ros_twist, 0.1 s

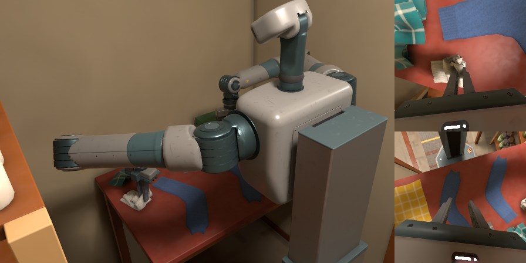R 430 -111 192, -19 9 -98, 43 90 0, 51. L 567 271 28, 8 4 -100, -90 -42 -9, 13. Base. Camera -520 660 980, 73 -46 -50, -56 -82 -7

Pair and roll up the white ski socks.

right_twist: {linear: {x: 0.000, y: 0.000, z: 0.000}, angular: {x: 0.00, y: 0.00, z: 0.00}}
right_gripper: {position: 0.051}
left_twist: {linear: {x: -0.066, y: -0.029, z: 0.022}, angular: {x: -0.02, y: 0.08, z: 0.00}}
left_gripper: {position: 0.006}
cmd_vel: {linear: {x: 0.000, y: 0.000}, angular: {z: 0.00}}
